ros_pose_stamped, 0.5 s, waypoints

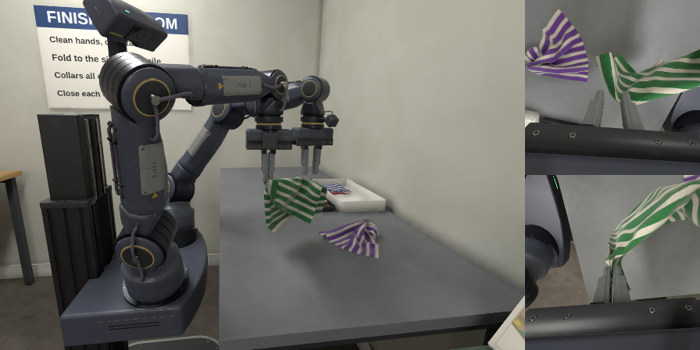R 346 -133 237, 0 0 -100, 100 -3 0, 2. L 484 -51 236, 0 0 -100, -99 -17 0, 23. Base. Camera 228 -818 401, 15 96 -22, 99 -15 1
right_pose: {position: {x: 0.3459, y: -0.1326, z: 0.2367}, orientation: {x: 0.719, y: 0.695, z: 0.000, w: 0.000}}
right_gripper: {position: 0.0024}
left_pose: {position: {x: 0.4842, y: -0.0513, z: 0.2361}, orientation: {x: 0.765, y: -0.644, z: -0.001, w: 0.002}}
left_gripper: {position: 0.0230}
base: {forward: 0.0000, left: 0.0000, turn_left: 0.000}

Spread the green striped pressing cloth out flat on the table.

right_pose: {position: {x: 0.3511, y: -0.1327, z: 0.2479}, orientation: {x: 0.710, y: 0.704, z: 0.000, w: -0.001}}
right_gripper: {position: 0.0036}
left_pose: {position: {x: 0.4712, y: -0.0069, z: 0.2536}, orientation: {x: 0.730, y: -0.680, z: 0.048, w: 0.049}}
left_gripper: {position: 0.0428}
base: {forward: 0.0000, left: -0.0002, turn_left: 0.000}
